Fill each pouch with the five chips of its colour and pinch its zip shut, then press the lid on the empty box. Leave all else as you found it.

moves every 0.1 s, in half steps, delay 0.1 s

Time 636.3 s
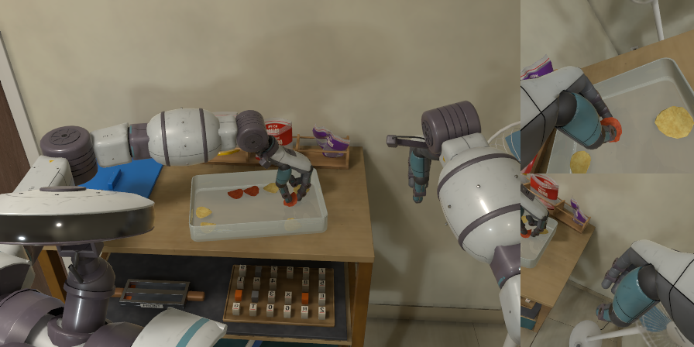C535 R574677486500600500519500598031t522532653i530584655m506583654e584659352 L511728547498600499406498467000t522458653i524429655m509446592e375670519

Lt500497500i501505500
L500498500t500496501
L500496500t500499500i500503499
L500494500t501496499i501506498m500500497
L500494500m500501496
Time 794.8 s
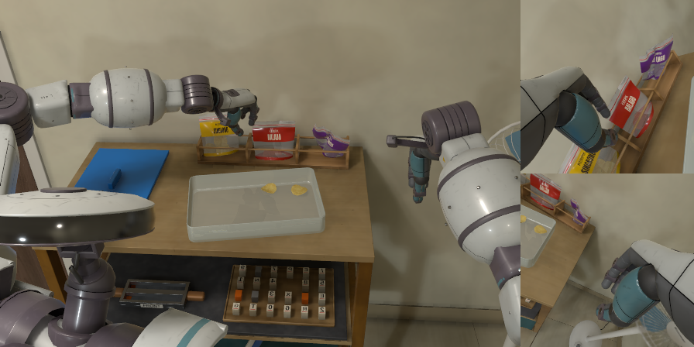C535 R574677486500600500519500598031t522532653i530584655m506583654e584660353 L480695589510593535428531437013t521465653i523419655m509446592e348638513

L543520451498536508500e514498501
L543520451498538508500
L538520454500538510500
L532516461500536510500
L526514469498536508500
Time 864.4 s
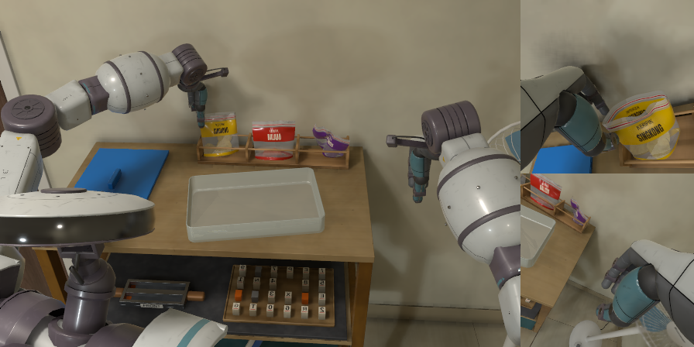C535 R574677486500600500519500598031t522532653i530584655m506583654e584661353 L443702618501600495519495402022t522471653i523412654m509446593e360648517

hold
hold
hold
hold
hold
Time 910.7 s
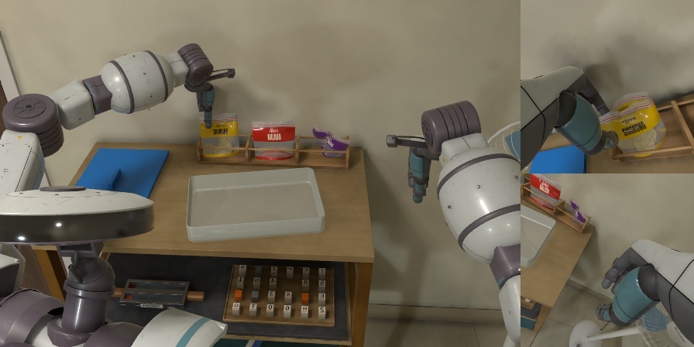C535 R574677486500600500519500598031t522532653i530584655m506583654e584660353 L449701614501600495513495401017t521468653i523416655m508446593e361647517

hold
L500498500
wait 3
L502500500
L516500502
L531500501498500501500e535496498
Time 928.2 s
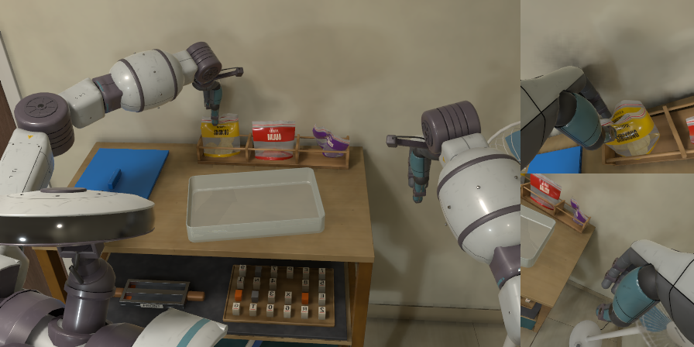C535 R574677486500600500519500598031t522532653i530584655m506583654e584660353 L455700615500600495513495401009t521463653i523421655m509447589e368647517

Li500499500m500499503
hold
hold
hold
hold
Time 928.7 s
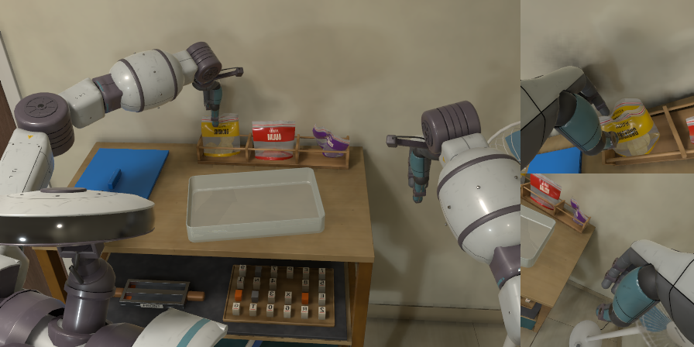C535 R574677486500600500519500598031t522532653i530584655m506583654e584660353 L455700615500600495513495401019t521469653i523415655m509445593e368647517

hold
L500498500
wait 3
L510502500502502499500
L522504501504504499500
L522504501
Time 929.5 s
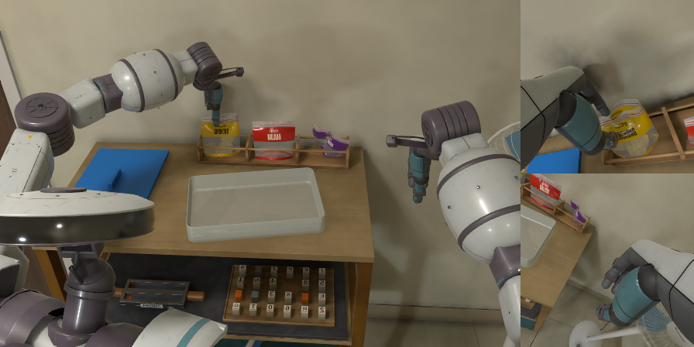C535 R574677486500600500519500598031t522532653i530584655m506583654e584660353 L456700615501600496512496401019t521469653i523415655m509445593e368647517

hold
hold
hold
hold
hold
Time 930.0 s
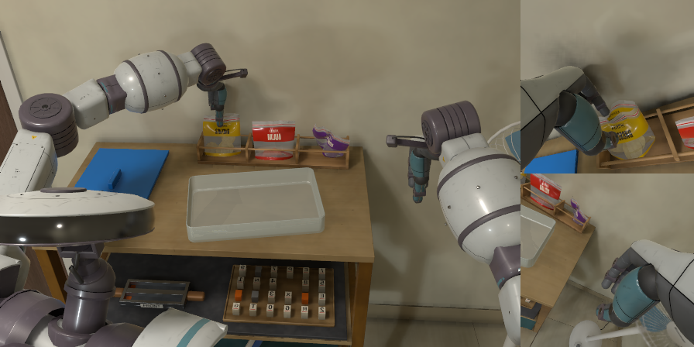C535 R574677486500600500519500598031t522532653i530584655m506583654e584660353 L458701615501600497511497401019t521469653i523415655m509445593e370648517

hold
hold
hold
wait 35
L503500503498510500500i500502500
L507500506496518501500t500496501i500506500
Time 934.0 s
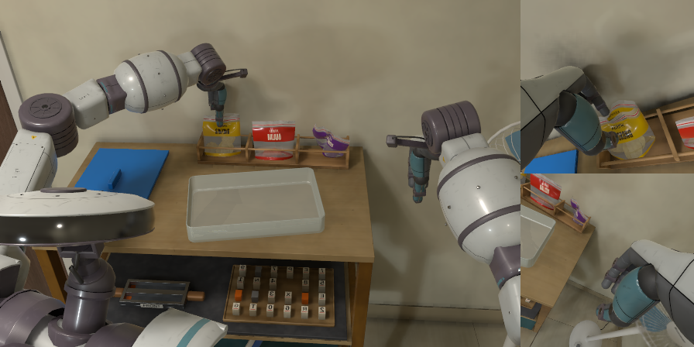C535 R574677486500600500519500598031t522532653i530584655m506583654e584660353 L458701615501600497511497401019t521469653i523415655m509445593e370648517

L505502505498514500500
Lt500496500i501506500
L500500500500500500500t500494500i501506500
Li501506500
Lt500495500i501506500
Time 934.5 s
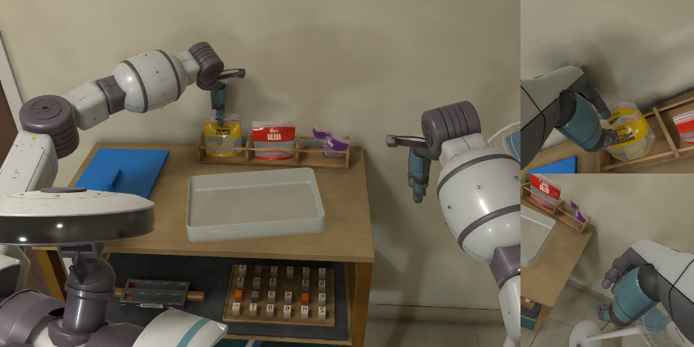C535 R574677486500600500519500598031t522532653i530584655m506583654e584660353 L459701616500600495502495400010t521464653i524422655m509445593e370649517

L500502500t500495500i501506500
Lt500495500i501506500
Lt500495500i501506500
Lt500494500i501506500
Lt500494500i501506499
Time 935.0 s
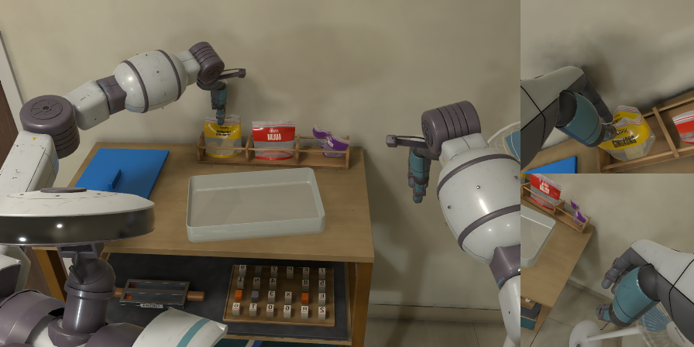C535 R574677486500600500519500598031t522532653i530584655m506583654e584660353 L459701616500600495502495400000t522456654i525431656m509445593e370649517

Lt500494500i501506499
Lt500492499i500506498
Lt501493498m500500499
Lt502487496i501510496m500500497
Lt503483495i502514495m500501496
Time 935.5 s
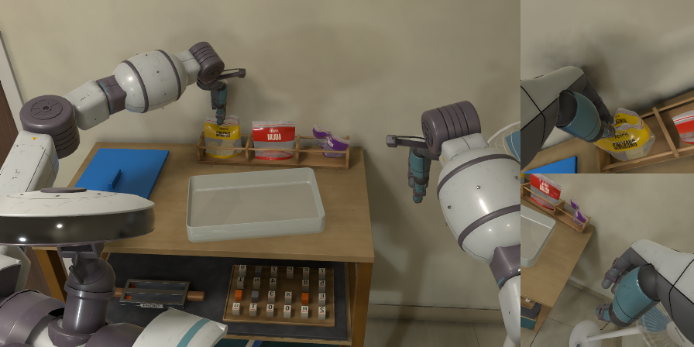C535 R574677486500600500519500598031t522532653i530584655m506583654e584660353 L459701616500600495502495400000t519455655i525435655m509445593e370649517

Lm500500496
Li502513496m500500496
Lm500500496
Lm500500496
Lm500500496
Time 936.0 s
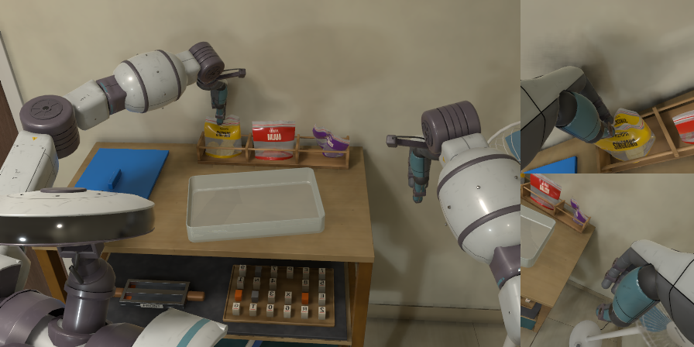C535 R574677486500600500519500598031t522532653i530584655m506583654e584660353 L459701616500600495502495400000t519454654i525434655m509446586e370649517

Lm500500496
Lm500500496
Lm500500497
Lm500499497
hold
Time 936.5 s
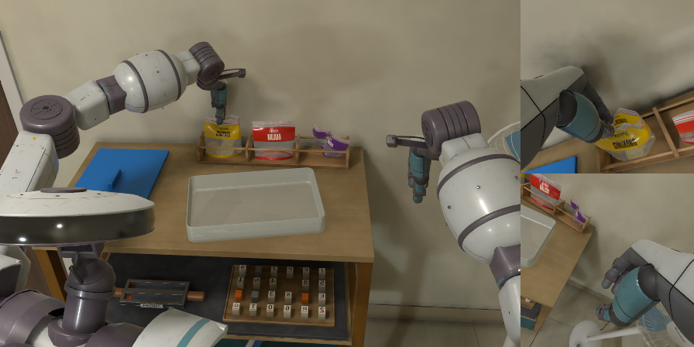C535 R574677486500600500519500598031t522532653i530584655m506583654e584660353 L459701616500600495502495400000t518454654i525434655m509445580e370649517

hold
hold
hold
hold
hold
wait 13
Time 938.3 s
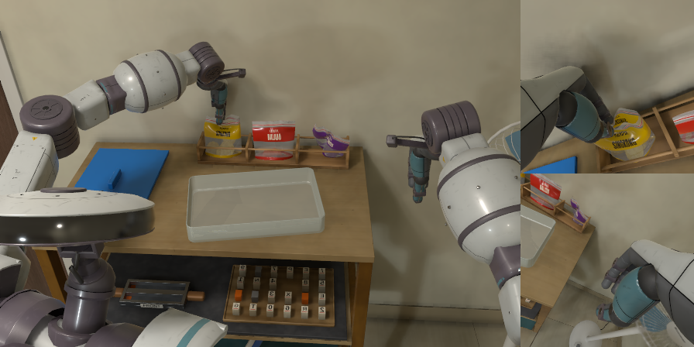C535 R574677486500600500519500598031t522532653i530584655m506583654e584660353 L459701616500600495502495400000t517454654i525435655m509444578e370649517

hold
hold
hold
hold
hold
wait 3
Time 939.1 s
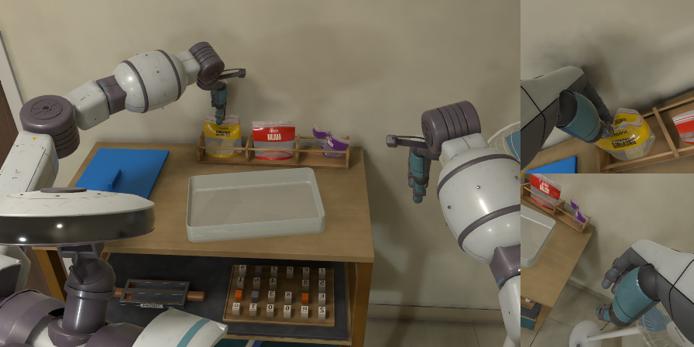C535 R574677486500600500519500598031t522532653i530584655m506583654e584660353 L459701616500600495502495400000t517454654i525435655m509444578e370649517

hold
hold
hold
hold
hold
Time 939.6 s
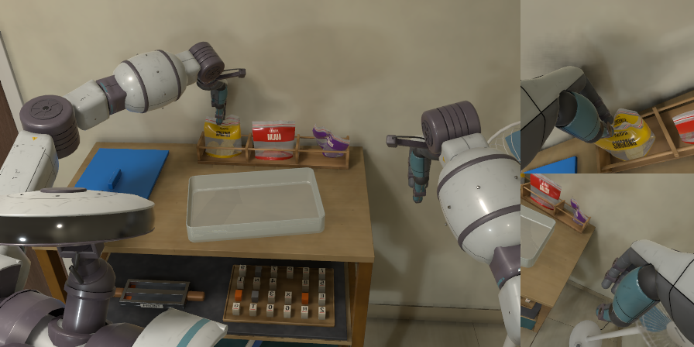C535 R574677486500600500519500598031t522532653i530584655m506583654e584660353 L459701616500600495502495400000t517454654i525435655m509444578e370649517

hold
hold
L499498496t504486496i502512496m500500501
L498496491502500500500t503496498i500501499m500501505
L498496489t503510499i498486500m500502509
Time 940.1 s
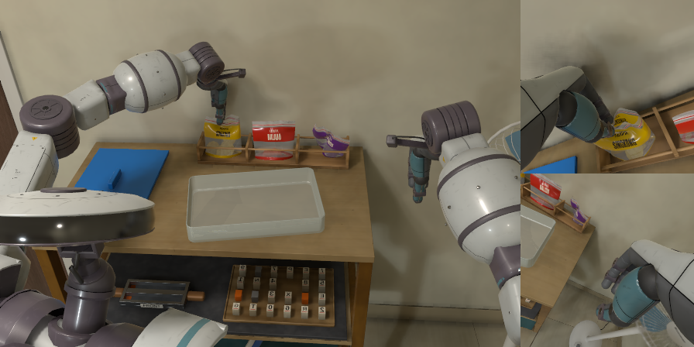C535 R575677486500600500519500598031t522532653i530584655m506583654e584660353 L459701615500600495502495400000t518454654i525434655m509444578e370649517

L500498490502500500500t503518499i498480499m500500508
L499498494t502518500i498480500m500500508
Lt500510500i499490500m500500506
L500500500
hold
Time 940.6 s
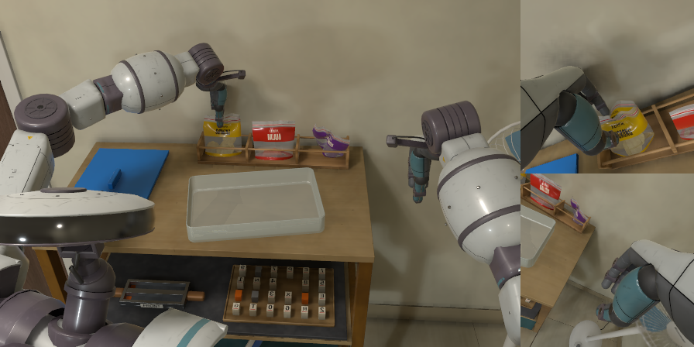C535 R575677486500600500519500598031t522532653i530584655m506583654e584660353 L459700613500600497502497400021t522471653i523413655m509446591e368648517

hold
L502500499
L513500499e507494496
L523500499e521494497
L529498499
L529502499500500500500
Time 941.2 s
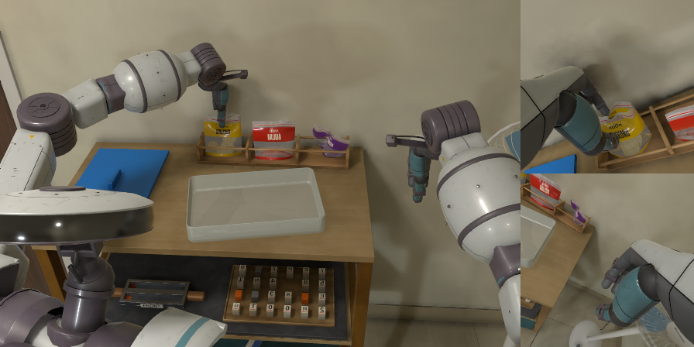C535 R574677486500600500519500598031t522532653i530584655m506583654e584660353 L461700613500600497502497400022t521472653i523413655m509446592e370647517

hold
L504500499
hold
hold
hold
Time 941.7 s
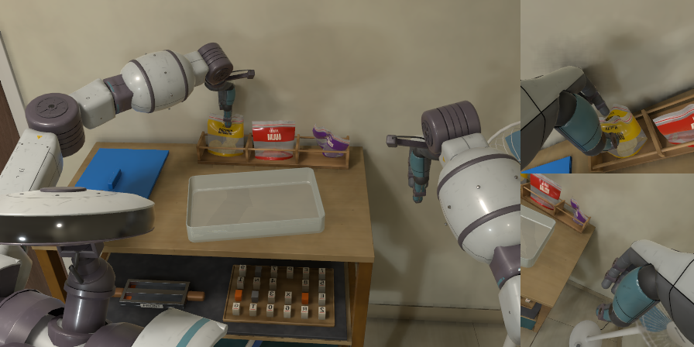C535 R574677486500600500519500598031t522532653i530584655m506583654e584660353 L465700613500600497502497400022t521472653i523413655m509446592e374648517

hold
hold
hold
hold
hold
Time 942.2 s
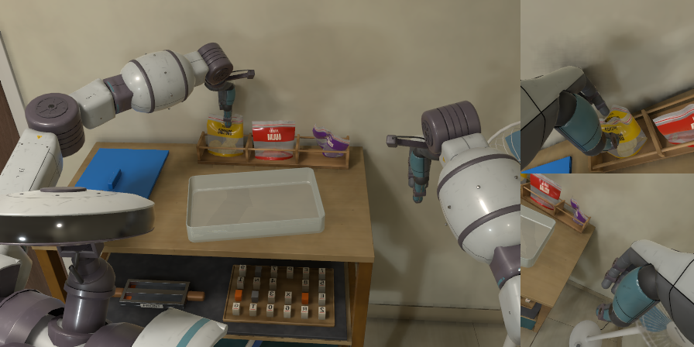C535 R574677486500600500519500598031t522532653i530584655m506583654e584660353 L465700613500600497502497400022t521472653i523413655m509446592e374648517

hold
hold
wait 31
L501504506500510500500t500496500i500505500
L501508513500518500500t500493500i500507500
L500508510500514500500i501507500
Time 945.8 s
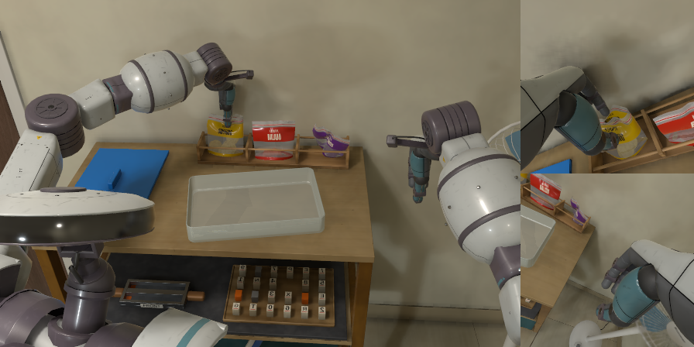C535 R575677486500600500519500598031t522532653i530584655m506583654e584660353 L465700614500600497497497400019t521470653i523415655m509446592e373648517

Lt500495500i501507500
L502498500t500496500i501507500
Lt500496500i501507500
Lt500495500i501507500
Lt500495500i501507500
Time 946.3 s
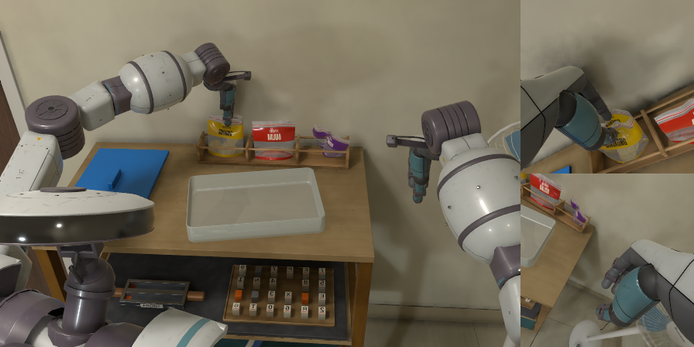C535 R575677486500600500519500598031t522532653i530584655m506583654e584660353 L465701615500600497493497400005t521462653i524426655m509446592e373649517

Lt500495500i501507500
Lt500495500i501507499
Lt500495500i501507499
Lt500494500i501506499
Lt500493500
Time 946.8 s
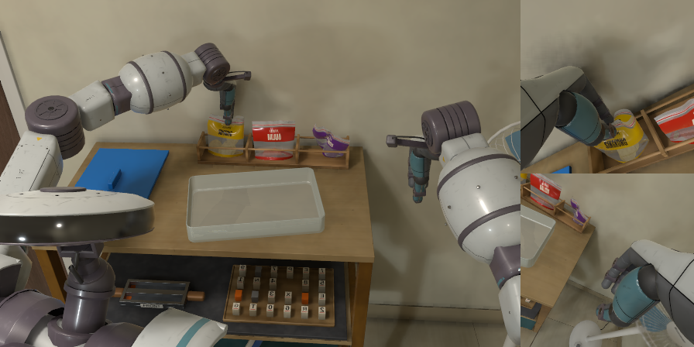C535 R574677486500600500519500598031t522532653i530584655m506583654e584660353 L465701615500600497493497400000t522456654i525434655m509446592e373649517

Lt500496499i500503499
Lt501493497i501507498m500500499
Lt501489496i502512496m500500496
Lt501487496i502513496
Lm500500496
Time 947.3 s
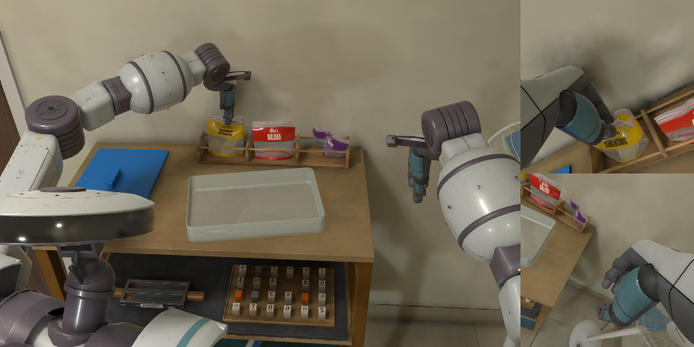C535 R574677486500600500519500598031t522532653i530584655m506583654e584660353 L465701615500600497493497400000t521456654i526435655m509446590e373649517

Lm500500496
Lm500500496
Lm500500496
Lm500500496
Lm500500496
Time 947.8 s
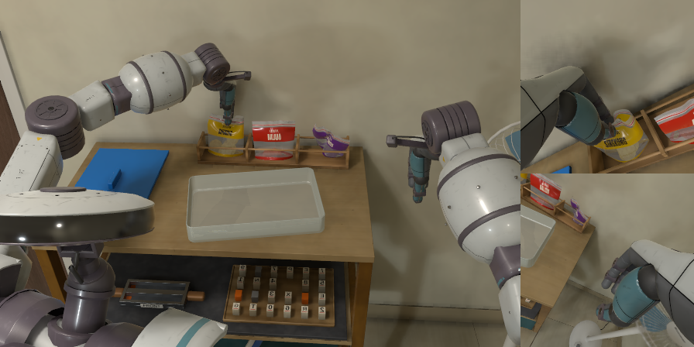C535 R574677486500600500519500598031t522532653i530584655m506583654e584660353 L465701615500600497493497400000t521456654i525435655m509446584e373649517

Lm500500497
Lm500499497
hold
Lm500499499
hold
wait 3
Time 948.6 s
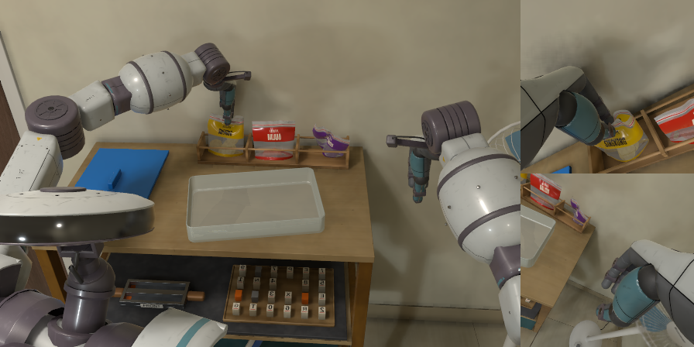C535 R574677486500600500519500598031t522532653i530584655m506583654e584660353 L465701615500600497493497400000t519455654i525435655m509445579e373649517

hold
hold
hold
hold
hold
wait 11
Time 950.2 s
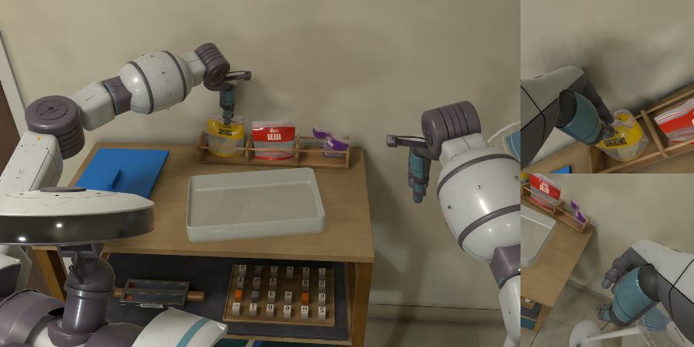C535 R574677486500600500519500598031t522532653i530584655m506583654e584660353 L465701615500600497493497400000t518455654i525435655m509445579e373649517

hold
hold
hold
hold
hold
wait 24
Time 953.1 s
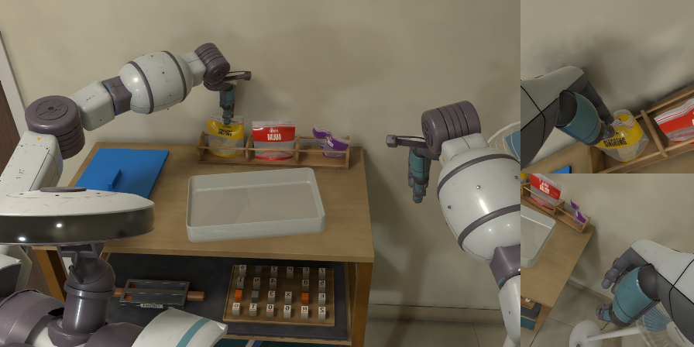C535 R574677486500600500519500598031t522532653i530584655m506583654e584660353 L465701615500600497493497400000t518455654i525435655m509445579e373649517

hold
hold
hold
hold
hold
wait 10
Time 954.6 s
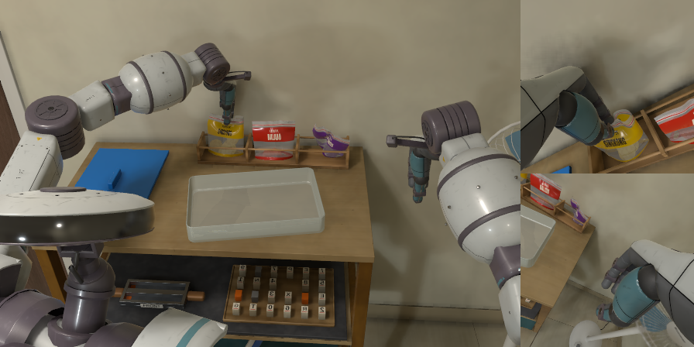C535 R574677486500600500519500598031t522532653i530584655m506583654e584660353 L465701615500600497493497400000t518455654i525436655m509445579e373649517

hold
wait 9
L493490494506500499500
L486482490511500498500
L476482490
L471490491
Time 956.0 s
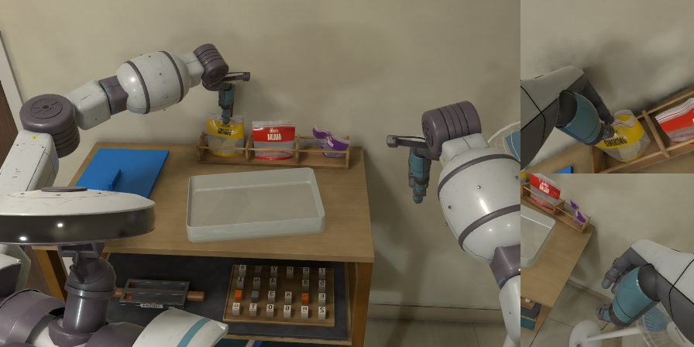C535 R575677486500600500519500598031t522532653i530584655m506583654e584660353 L464699614500600501493501400000t518455654i525436655m509445579e369648517

L483496496500500500500
L494502499
L499508496e496494499
L498512491
L497510489
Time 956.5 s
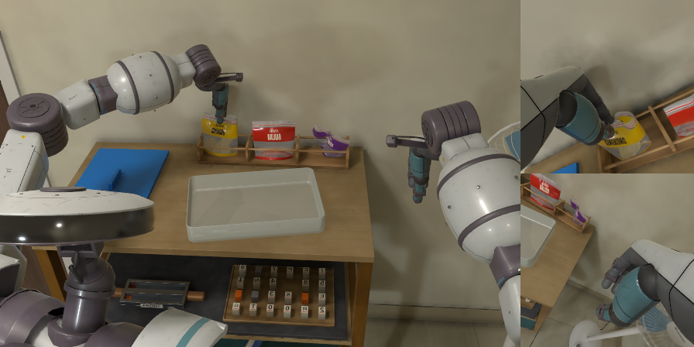C535 R575677486500600500519500598031t522532653i530584655m506583654e584660353 L460699612500600502493502400000t518455654i525436655m509445579e364647517

L495512486
L496506483
L498502481
L499500485
hold
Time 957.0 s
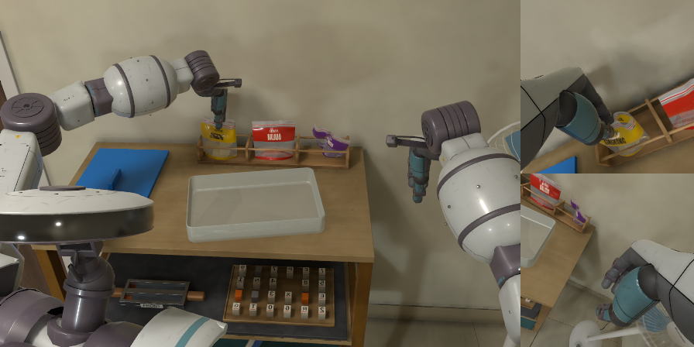C535 R574677486500600500519500598031t522532653i530584655m506583654e584660353 L459700608500600502493502400000t518455654i525436655m509445579e360647516

hold
hold
hold
hold
hold
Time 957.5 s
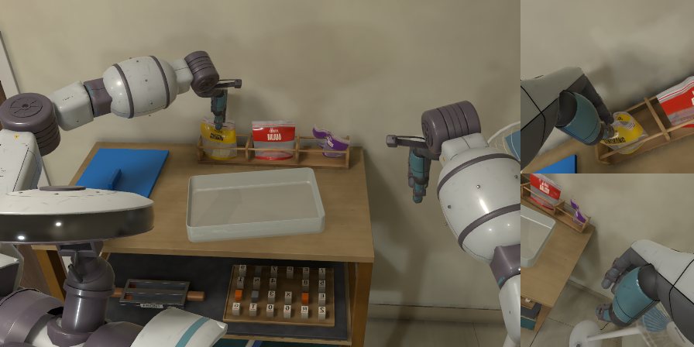C535 R574677486500600500519500598031t522532653i530584655m506583654e584660353 L459700608500600502493502400000t518455654i525436655m509445579e359647516

hold
hold
hold
hold
hold
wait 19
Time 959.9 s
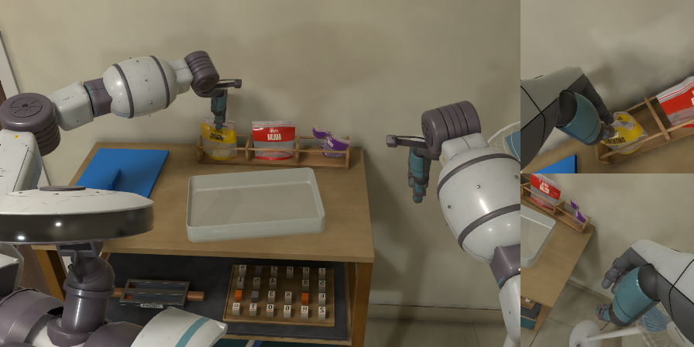C535 R574677486500600500519500598031t522532653i530584655m506583654e584660353 L459700608500600502493502400000t518455654i525435655m509445579e359647516

hold
hold
hold
hold
hold
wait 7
